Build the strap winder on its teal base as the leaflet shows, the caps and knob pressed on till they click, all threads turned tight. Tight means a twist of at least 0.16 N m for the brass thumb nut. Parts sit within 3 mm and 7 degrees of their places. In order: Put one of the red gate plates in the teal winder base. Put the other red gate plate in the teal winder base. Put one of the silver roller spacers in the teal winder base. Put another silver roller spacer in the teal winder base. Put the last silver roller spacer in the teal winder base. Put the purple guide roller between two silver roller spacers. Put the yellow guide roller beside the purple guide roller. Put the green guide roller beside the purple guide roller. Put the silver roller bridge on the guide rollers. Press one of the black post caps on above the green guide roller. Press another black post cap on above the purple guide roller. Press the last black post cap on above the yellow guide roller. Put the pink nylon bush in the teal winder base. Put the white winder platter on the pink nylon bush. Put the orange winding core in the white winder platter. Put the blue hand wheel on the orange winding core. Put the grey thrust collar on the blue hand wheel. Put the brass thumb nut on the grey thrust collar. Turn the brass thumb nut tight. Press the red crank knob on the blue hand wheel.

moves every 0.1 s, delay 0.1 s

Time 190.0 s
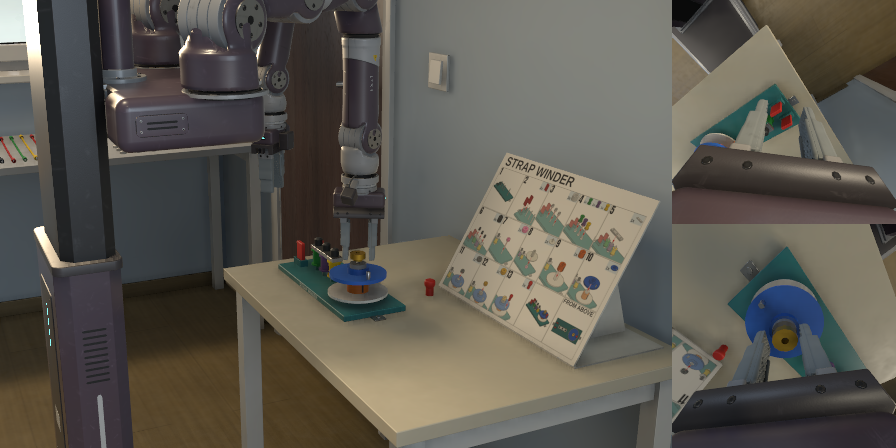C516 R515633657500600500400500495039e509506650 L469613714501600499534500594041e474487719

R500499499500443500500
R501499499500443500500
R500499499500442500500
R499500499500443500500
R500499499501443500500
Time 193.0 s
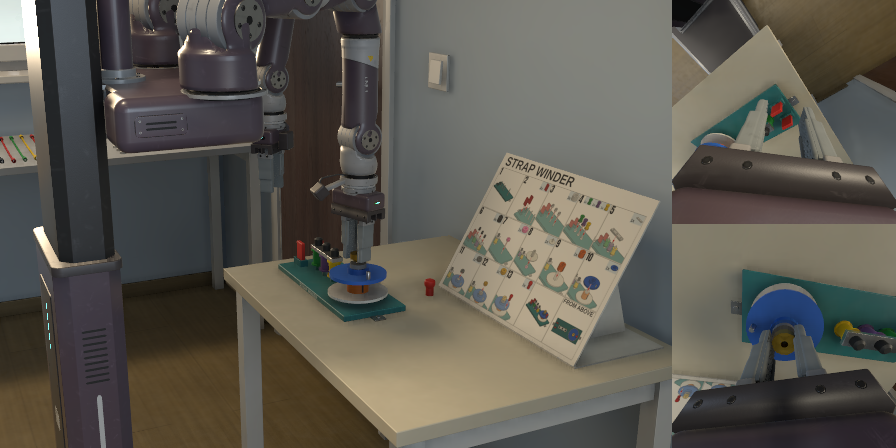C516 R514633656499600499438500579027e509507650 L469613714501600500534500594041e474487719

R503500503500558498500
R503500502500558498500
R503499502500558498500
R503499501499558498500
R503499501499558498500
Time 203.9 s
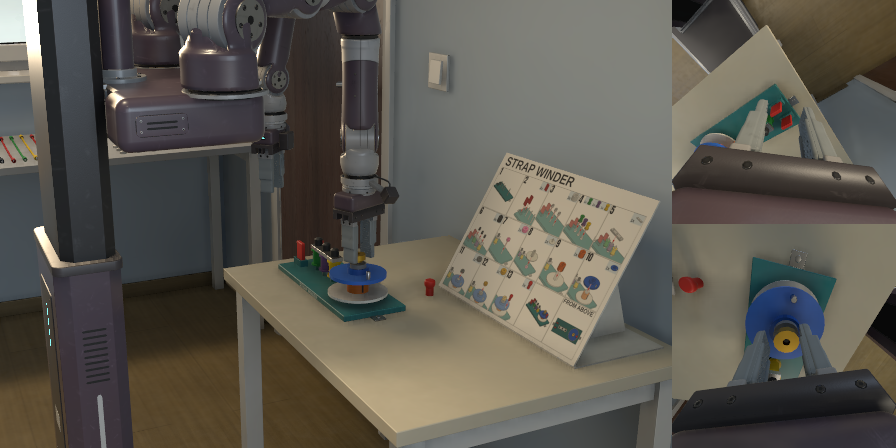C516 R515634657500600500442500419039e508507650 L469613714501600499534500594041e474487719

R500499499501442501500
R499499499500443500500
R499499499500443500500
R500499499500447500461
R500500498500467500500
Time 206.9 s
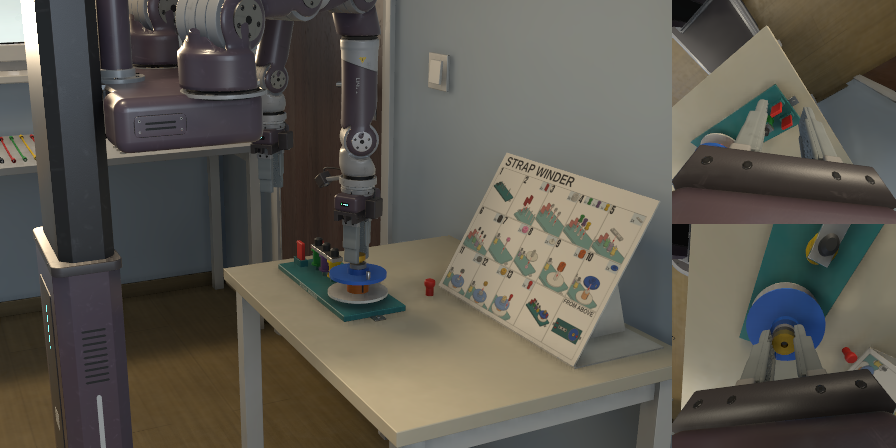C516 R514634657499600500561501579027e509507650 L469613714501600500534500594041e474487719

R504500500500559498500
R504500500500559498500
R503499500499559498500
R502499499499555498500
R502499499500534498500
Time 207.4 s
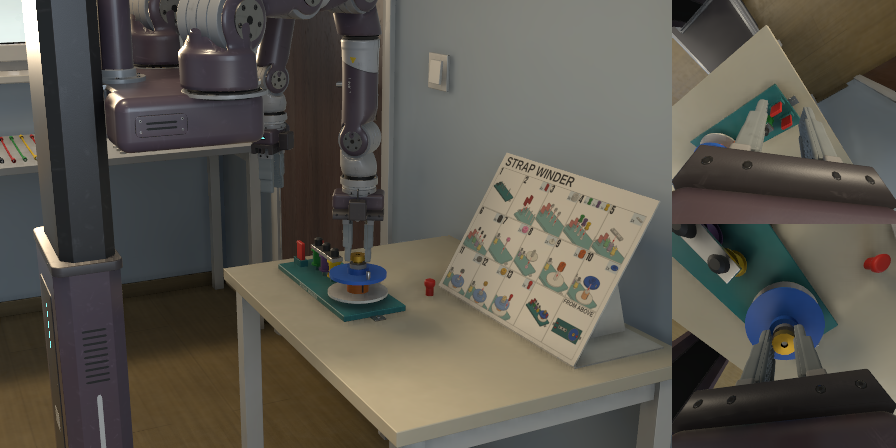C516 R514634657500600500598500482027e509507650 L469613714501600499534500594041e474487719

R501499499500513499500
hold
hold
R501499499500500499512
R501499499500496499500
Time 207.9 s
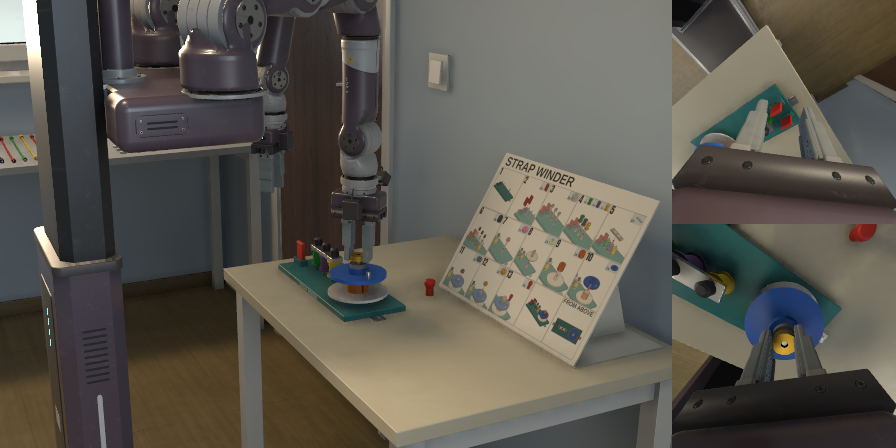C516 R515634657500600500593500462027e509507650 L469613714501600499534500594041e474487719

R500500499500476499500
R499500499500454499500
R499499499500444500500
R499499499500442500500
R499499498499442500500
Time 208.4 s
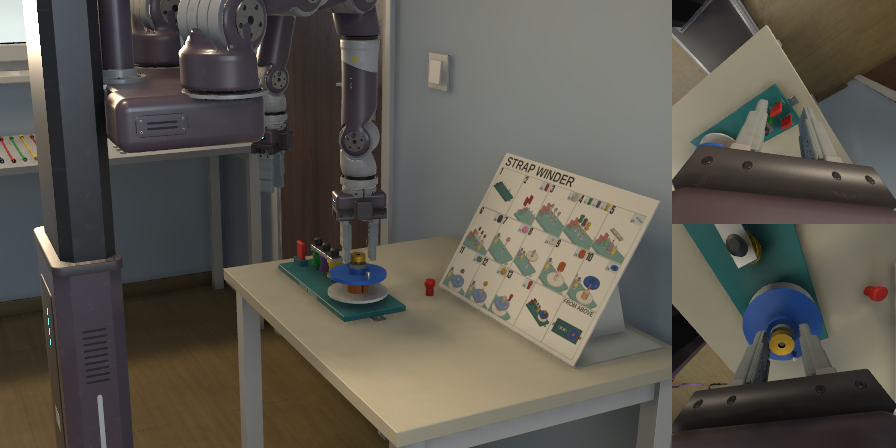C516 R515634657501600500595499531039e508507650 L469613714501600499534500594041e474487719

R499499498500443500500
R499500498500443501500
R500500498500443500500
R499499498500443500500
R499499499500443500500
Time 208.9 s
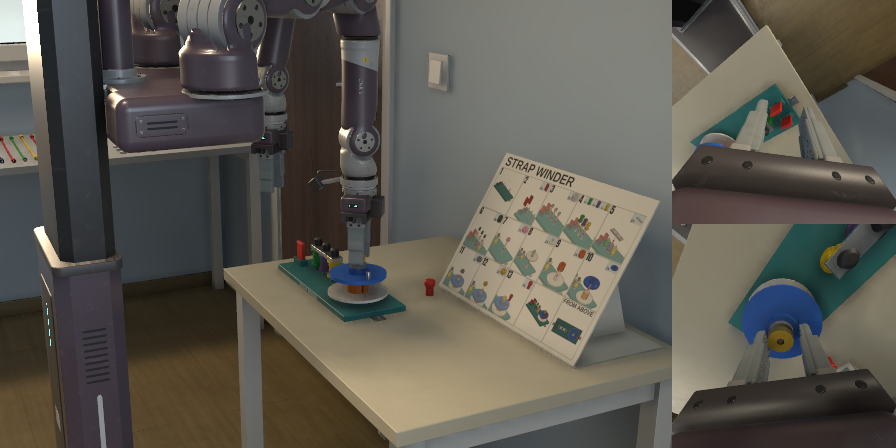C516 R515634657501600500504500600039e508507650 L469613714501600499534500594041e474487719

R499499498499443500500
R499500498499443500500
R499500498499443500500
R499499499499443500500
R499499499499443500500
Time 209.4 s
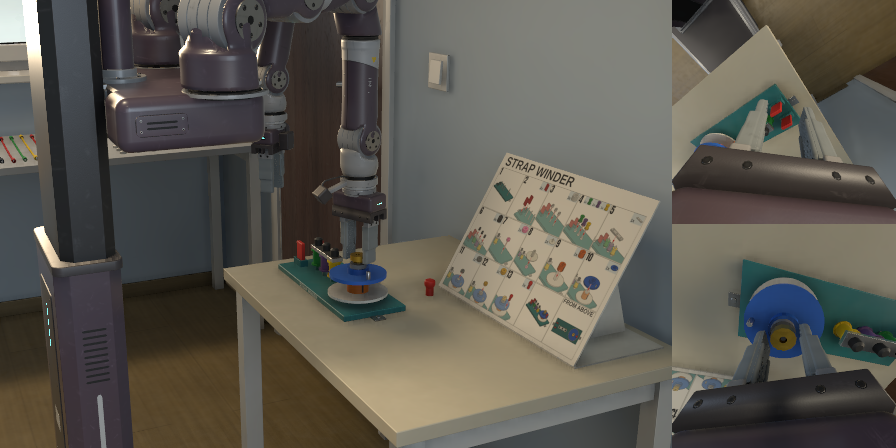C516 R515634657501600500418500558039e509507650 L469613714501600499534500594041e474487719

R500499499500443500500
R500499499500443500500
R500499499500443500500
R499500498500442500500
R500499499500443500500
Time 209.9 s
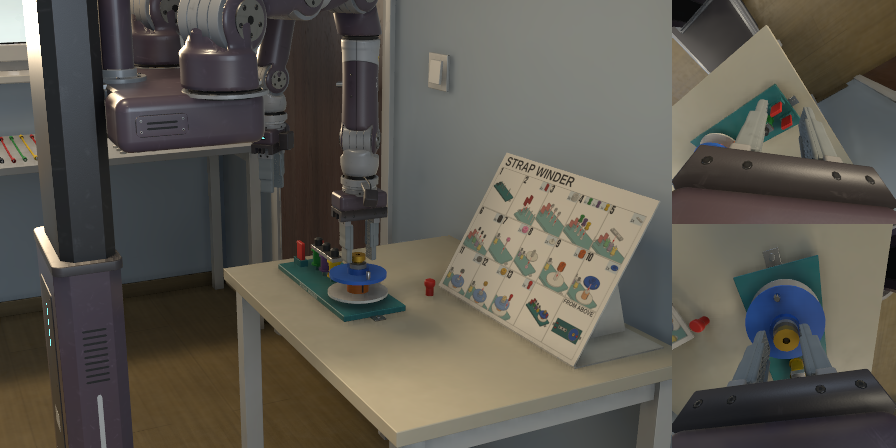C516 R515634657500600500412500453039e508507650 L469613714501600499534500594041e474487719

R500499499500443500500
R499499499500443500500
R499500499501443500500
R500499499501443500500
R499499498500443500500
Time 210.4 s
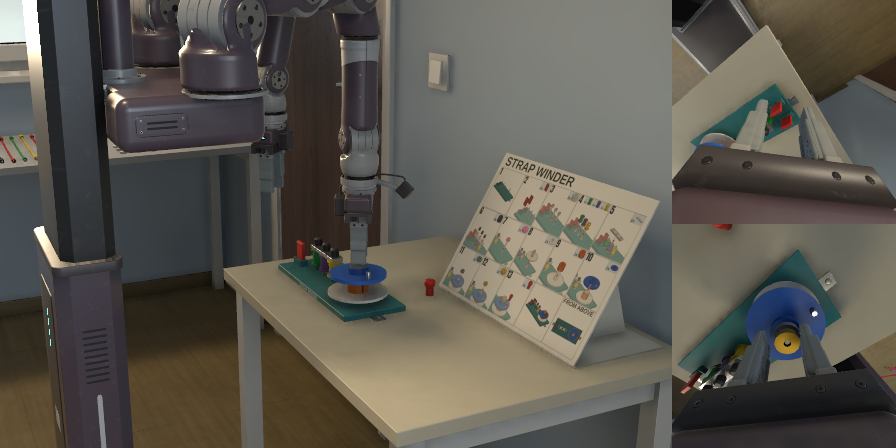C516 R515634657500600500503500400039e508507650 L469613714501600499534500594041e474487719

R499499499500447500461
R499500498500467500500
hold
hold
R499499499500504500500
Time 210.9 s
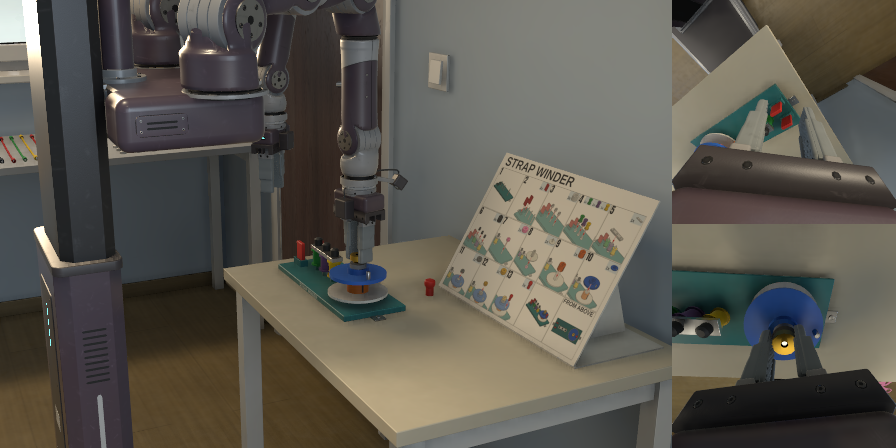C516 R515634657501600500561500421027e508507650 L469613714501600499534500594041e474487719

R499499499500525500500
R499499500500547500500
R499499500500556500500
R499499500501559499500
R499499501500559499500
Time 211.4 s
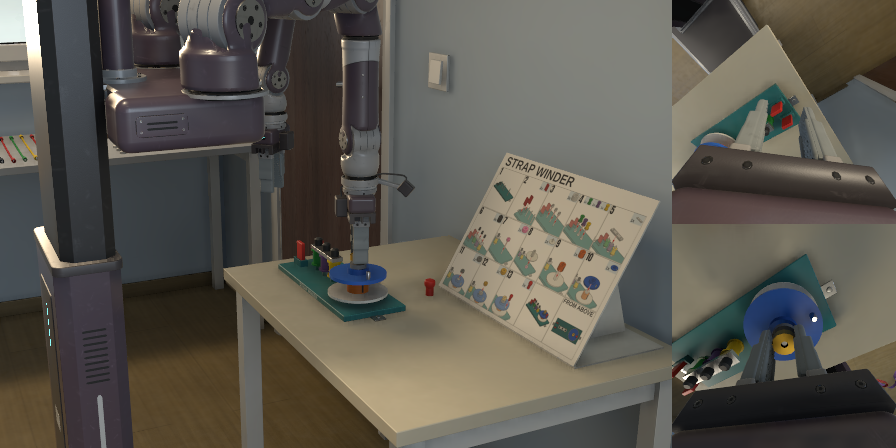C516 R515634657500600500497500400027e509507650 L470613714501600500534500594041e474487719

R499499502500559499500
R499500503501559499500
R499500503501559499500e501500503 Le499500500
R500500504501559499500
R500500504501559499500
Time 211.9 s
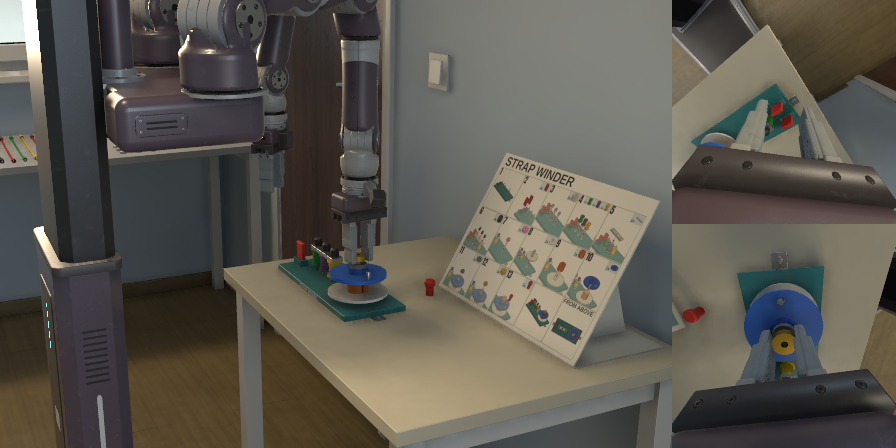C516 R514634656500600499405500468027e508507650 L469613714501600500534500594041e474487719

R501500505501559499500
R501500505501559498500
R502500505501559498500
R503500505501559498500
R503500505501559498500
